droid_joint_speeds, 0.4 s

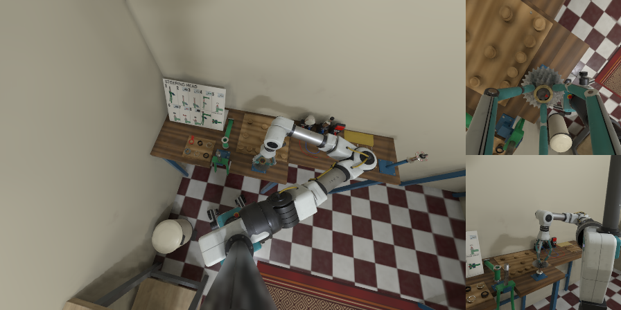R joints 39 89 -29 134 -88 94 79, 312 -317 899, 0 0 -100, -83 56 0, 45, tips 0 -29 199, 25 15 200, -25 15 200. Torso joints 284. Base. Camera 106 -33 1782, 33 -14 -93, -41 -91 0

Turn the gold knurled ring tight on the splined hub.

[-0.02, 0.00, 0.03, 0.00, 0.01, 0.00, -2.08, 0.73, 0.000, -0.002, 0.003, 0.000, 0.000, 0.000, 0.000, 0.000, 0.000, 0.000, 0.000, 0.000, 0.000]
